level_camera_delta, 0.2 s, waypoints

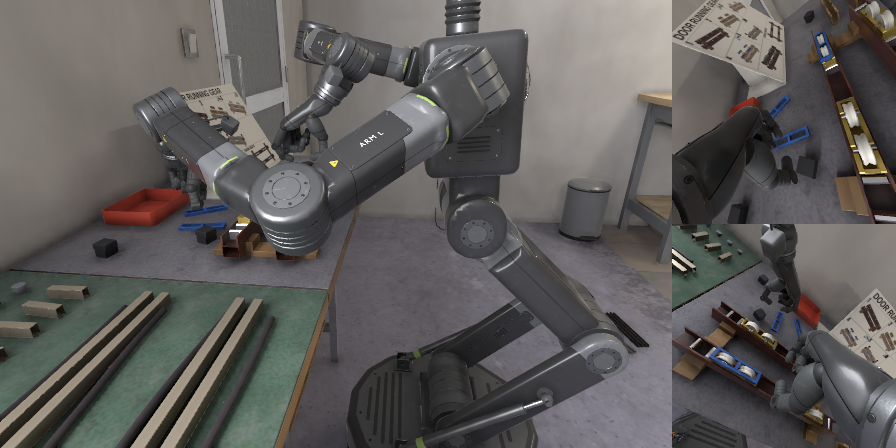R -75 205 820, 2 100 -1, -99 2 13, 19, tips 17 23 106, 17 70 108, 6 43 74, -10 41 65, -22 39 59. L -284 277 784, 1 100 0, 17 0 -99, 18, tips 16 -23 106, 17 -69 107, 6 -43 74, -10 -40 65, -21 -39 59. Base. Camera 1196, -1 38 92, 100 3 0

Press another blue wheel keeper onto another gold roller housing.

R511472603500502499501t500500500i500500500m500500500r500500499l501500498 L475543544500521501503t500502501i499498501m500499501r500499501l500500501 B500500500
